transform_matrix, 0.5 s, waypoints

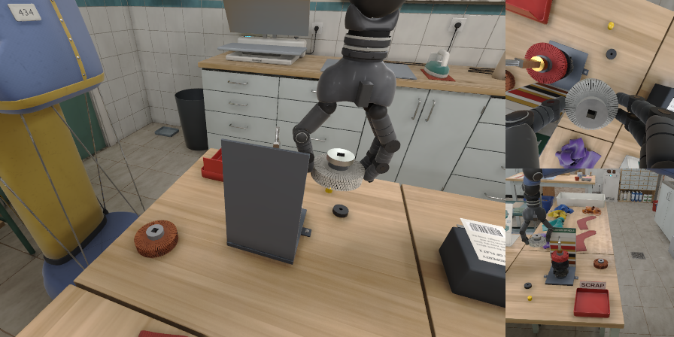R 1014 -310 218, -2 0 -100, 99 15 -2, 81, tips 0 -50 177, 15 53 178, -15 54 178. Camera 952 -726 460, -18 82 -54, 97 22 1
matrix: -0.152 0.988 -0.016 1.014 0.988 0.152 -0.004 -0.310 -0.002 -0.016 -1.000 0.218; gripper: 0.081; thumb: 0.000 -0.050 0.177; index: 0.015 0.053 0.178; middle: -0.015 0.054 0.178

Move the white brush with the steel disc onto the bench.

matrix: -0.152 0.988 -0.006 1.050 0.988 0.152 -0.007 -0.321 -0.006 -0.007 -1.000 0.079; gripper: 0.066; thumb: 0.000 -0.034 0.175; index: 0.015 0.038 0.177; middle: -0.015 0.039 0.177
